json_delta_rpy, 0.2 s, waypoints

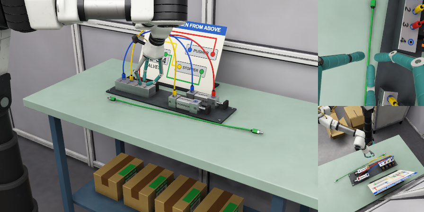R 519 -273 128, 15 38 -91, 92 -40 -1, 18, tips 0 -20 199, 11 7 200, -12 6 199. Base. Camera -763 -1052 759, 78 44 -44, 48 -88 -3

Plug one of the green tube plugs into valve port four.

{"arm": {"position": {"x": 5.2, "y": 40.5, "z": -6.4}, "rotation": {"roll": 3.4, "pitch": 12.0, "yaw": -14.4}, "thumb": {"thumb_x": 0.0, "thumb_y": 0.2, "thumb_z": 0.0}, "index": {"index_x": 1.5, "index_y": 0.1, "index_z": -0.2}, "middle": {"middle_x": -0.5, "middle_y": 0.2, "middle_z": 0.0}}, "base": {"forward": 0.1, "left": 0.5, "turn_left": 0.0}}
